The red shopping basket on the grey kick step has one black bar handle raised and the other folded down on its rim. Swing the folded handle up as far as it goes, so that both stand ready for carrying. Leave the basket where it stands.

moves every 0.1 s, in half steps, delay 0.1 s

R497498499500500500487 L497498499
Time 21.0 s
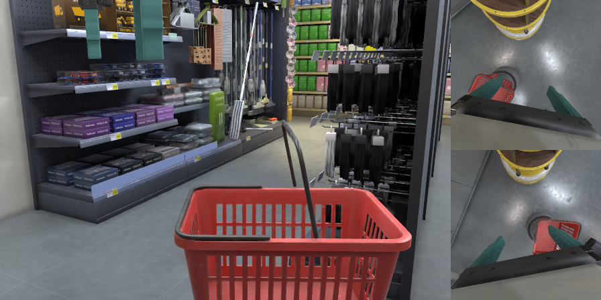C512 R473498397500600500473500596110e404380373 L429498482500600500473500596110e364372463

R498510513502494499500
R502530535501482497473
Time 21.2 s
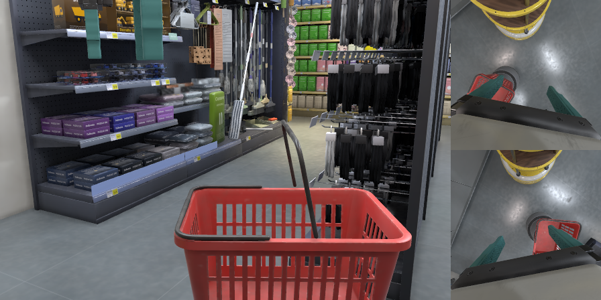C512 R473499397500600500473500596110e404380373 L429498482500600500473500596110e364372463

R504548552503472497500
R504558564505466496485
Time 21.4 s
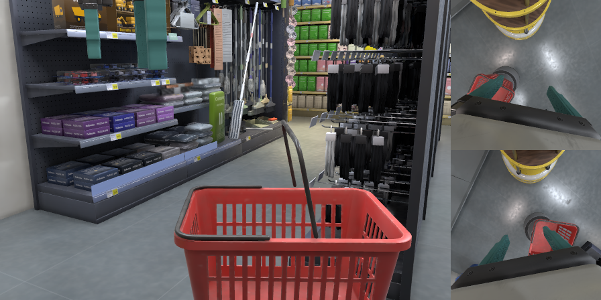C512 R473503402501600501465500594083e405382374 L429498482500600500473500596110e364372463

R505560566505466496500
R503562569505464496487
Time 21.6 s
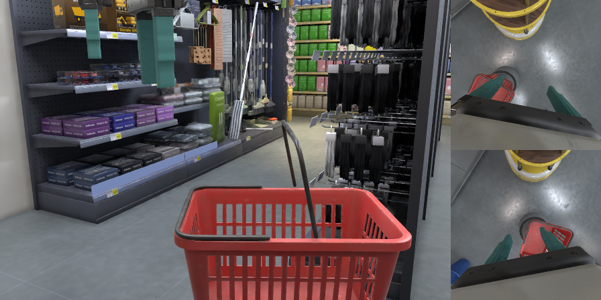C512 R474510409502600503453498588070e409385377 L429498482500600500473500596110e364372463

R503562567505464496500
R504564564505464496486
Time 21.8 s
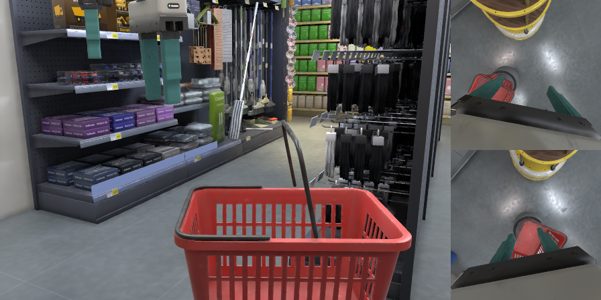C512 R475517417502600505441498581057e413389380 L429498482500600500473500596110e364372463

R504564564505466496500
R503566563505466496487
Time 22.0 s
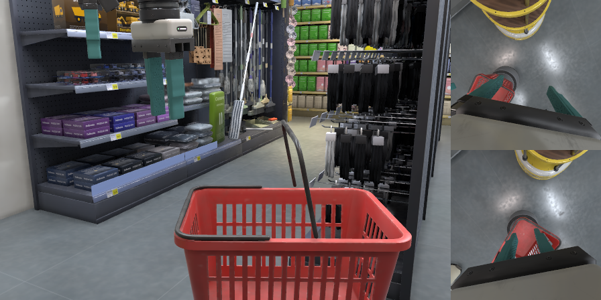C512 R475522422503600506433497574043e418394383 L429498482500600500473500596110e364372463

R503566563505464496500
R505568560505464496487
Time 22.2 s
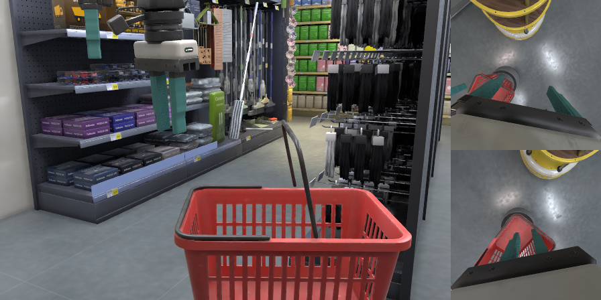C512 R476531431503600508422497562030e422400387 L429498482500600500473500596110e364372463

R503568556504466494500
R503570556504466494500
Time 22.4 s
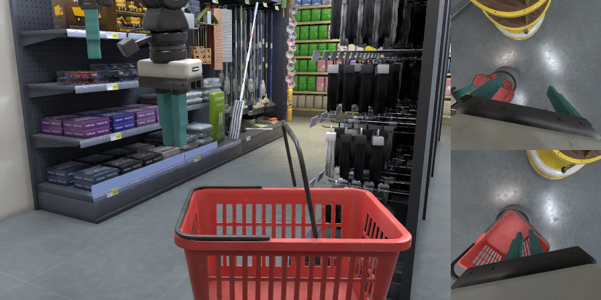C512 R476539437503599510414497551017e426407390 L429498482500600500473500596110e364372463

R502572554505464496500
R502574552505464496500
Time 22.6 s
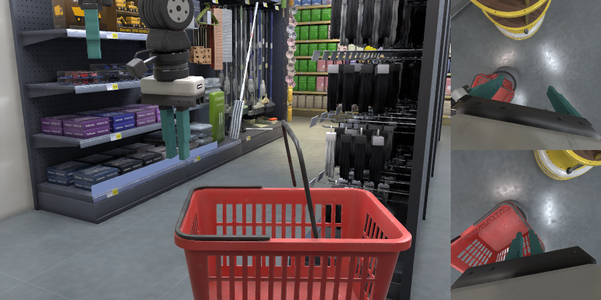C512 R477545442503599511409498542017e429414393 L428498482500600500473500596110e364372463

R502576546507464495500
R501578544507466495500
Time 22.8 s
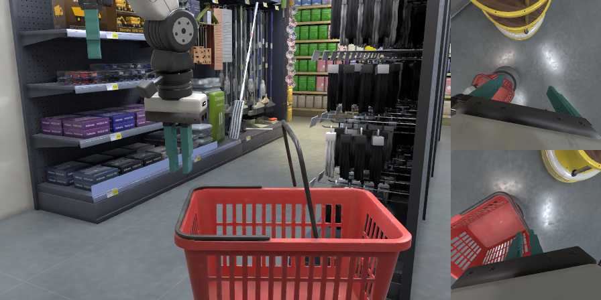C512 R477555449502599514403498526017e432422396 L429498482500600500473500596110e364372463

R501568533505470496500
R499552522503478497500
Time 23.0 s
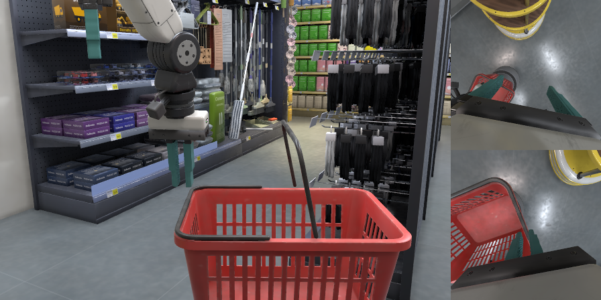C512 R477564454501599516401499514017e435431397 L429498482500600500473500596110e364372463

R500528511501488497500
R501510502
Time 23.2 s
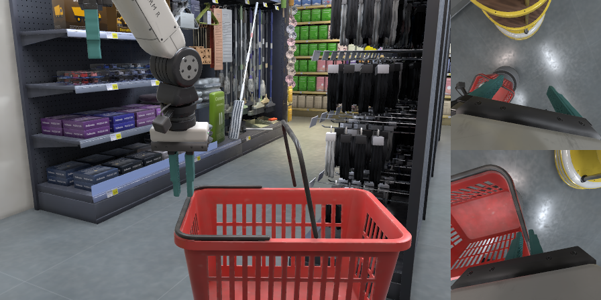C512 R477569456501599517400500506017e436437398 L429498482500600500473500596110e364372463

hold
R499498498502500499500
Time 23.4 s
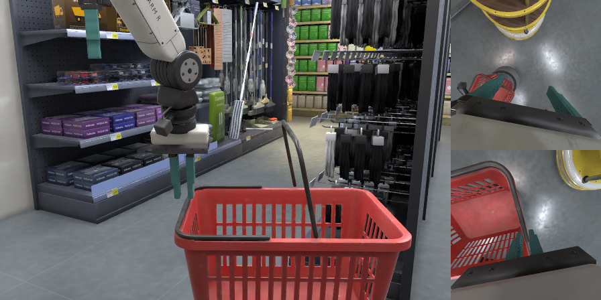C512 R478570456501599517400500505017e436439399 L428498482500600500473500596110e364372463

hold
hold
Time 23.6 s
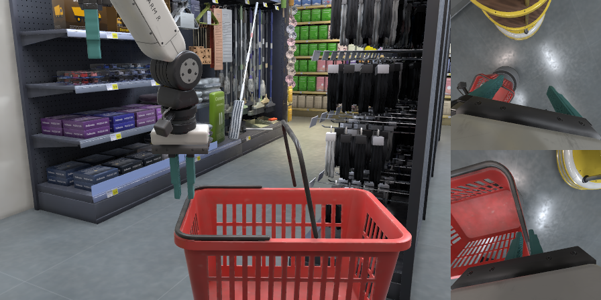C512 R478570456501598517400500505017e436439399 L428498482500600500473500596110e364372463

R497508499
R499522498
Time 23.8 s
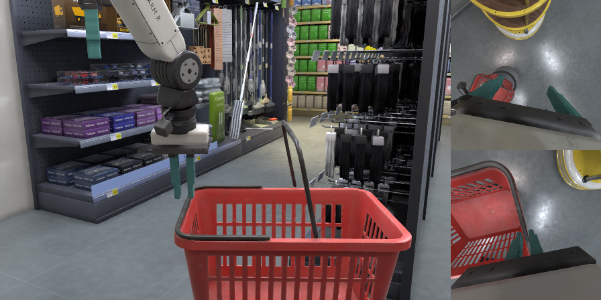C512 R478570456501598518400500505017e437439398 L429498482500600500473500596110e364372463

R499528498
R499522498
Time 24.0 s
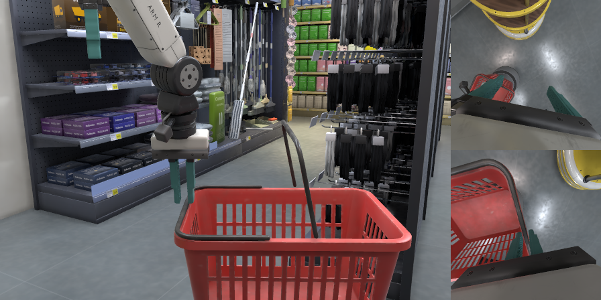C512 R478573456501598517400500505017e437441399 L429498482500600500473500596110e364372463

R497512499
hold
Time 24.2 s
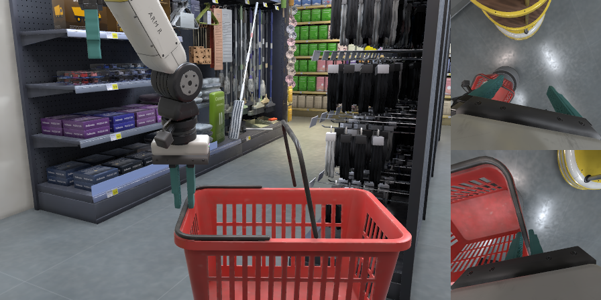C512 R478575456501598517400500505017e437443399 L429498482500600500473500596110e364372463

hold
R499498498500500500483
hold
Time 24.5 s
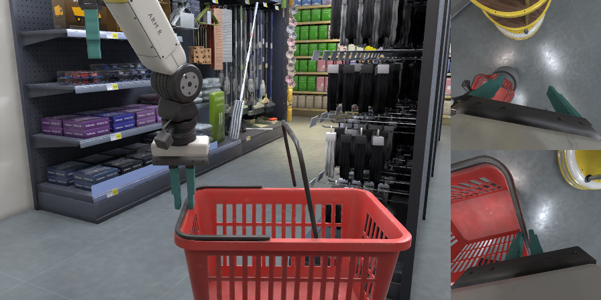C512 R478576456501598517400500505017e437443399 L429498482500600500473500596110e364372463

hold
R498500501
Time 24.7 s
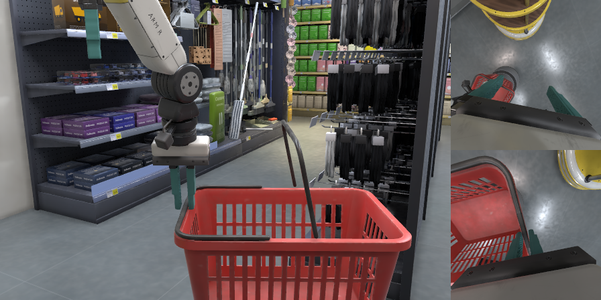C512 R478576456501598517400500505014e437444399 L429498482500600500473500596110e364372463

hold
hold
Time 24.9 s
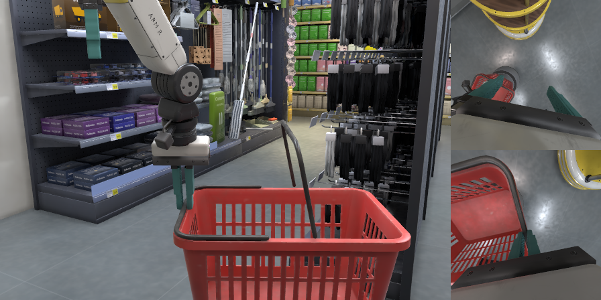C512 R478576456501598517400500505010e437444399 L429498482500600500473500596110e364372463

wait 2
R497490499506500500504
R497478499515500499500
R500462500525500499500
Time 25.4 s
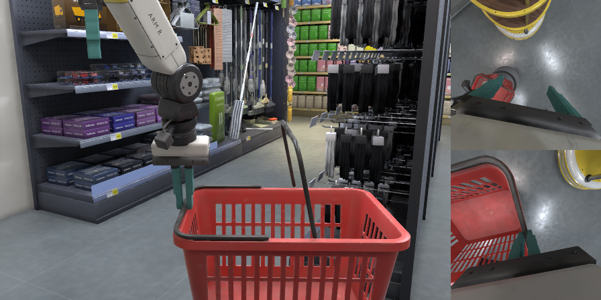C512 R478575456501598518400500505010e437443398 L429498482500600500473500596110e364372463

R503450501531500497500
R506440500532500495500
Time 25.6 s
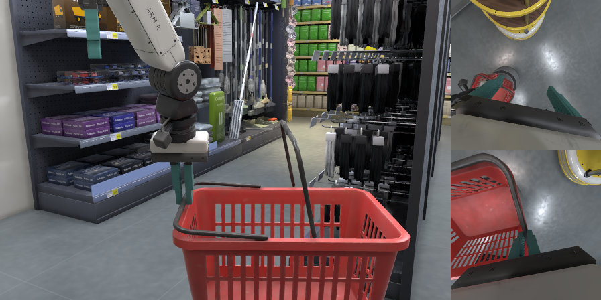C512 R478572456501596527400500506010e439440392 L429498483500600500473500596110e364372463

R510436499531498493500
R516436498530498489500
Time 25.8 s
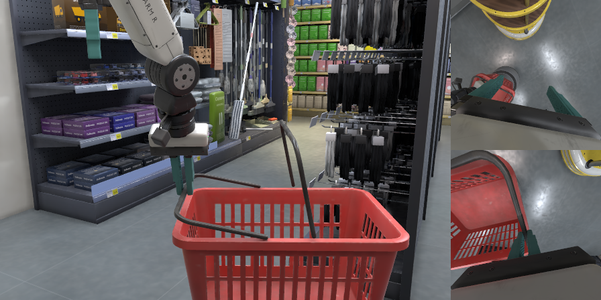C512 R478567456503594535400501506010e441437382 L429498482500600500473500596110e364372463

R523438498527498482504
R529440498521498475500
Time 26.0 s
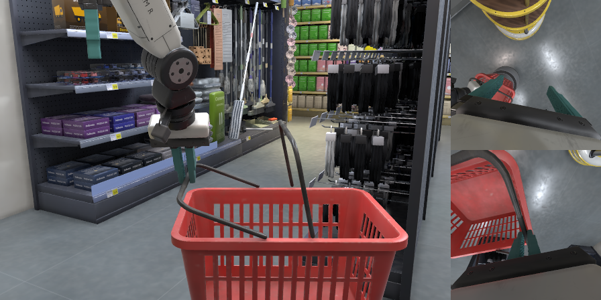C512 R480559456506588548400504505011e442436372 L429498482500600500473500596110e364372463

R535440498518498472500
R544444497510498469500
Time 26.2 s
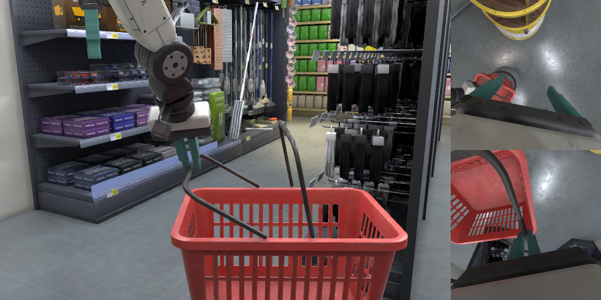C512 R483552456513583555401512505011e441434366 L429498482500600500473500596110e364372463

R549448495503498467526
R556452497500500466500
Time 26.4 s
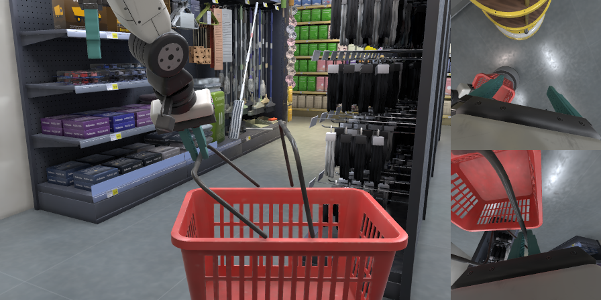C512 R488546456522578559403524505010e440430363 L429498482500600500473500596110e364372463

R564454496499502467500
R573458495497500469500
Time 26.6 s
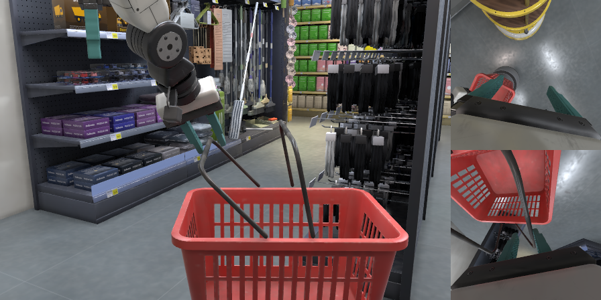C512 R494541456531574559407536505037e439426365 L429498482500600500473500596110e364372463

R577464496499500473500
R583470494499502479500
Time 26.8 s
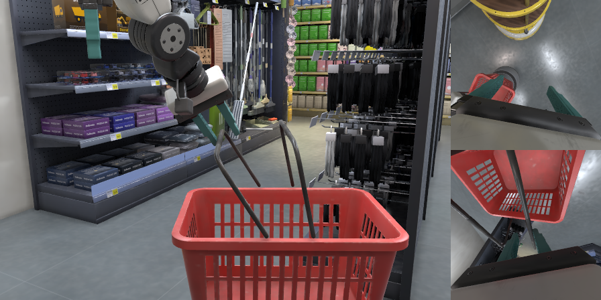C512 R500537455538572558410544504037e438423368 L429498482500600500473500596110e364372463

R579476495500502487500
R573484497500500494500
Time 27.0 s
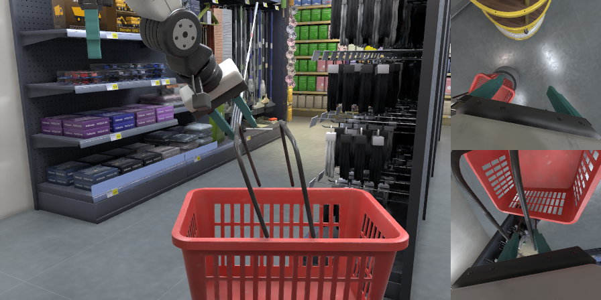C512 R509534455545568558415552504037e438424369 L429498482500600500473500596110e364372463

R568490495
R556496495
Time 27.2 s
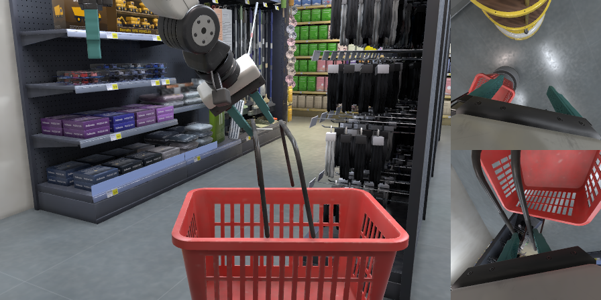C512 R520532454547567558417555504037e440429367 L429498482500600500473500596110e364372463

R545500495
R531500497
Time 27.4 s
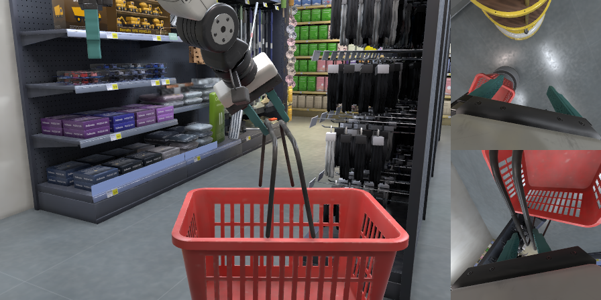C512 R526531454547567558417555504037e442435365 L429498482500600500473500596110e364372463

R521500499
R510500499
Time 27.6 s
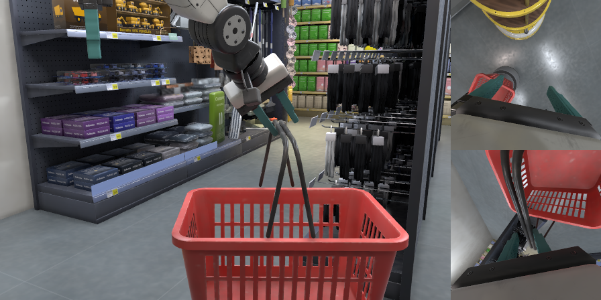C512 R530532454547567558417555504037e443439364 L429498482500600500473500596110e364372463

hold
hold
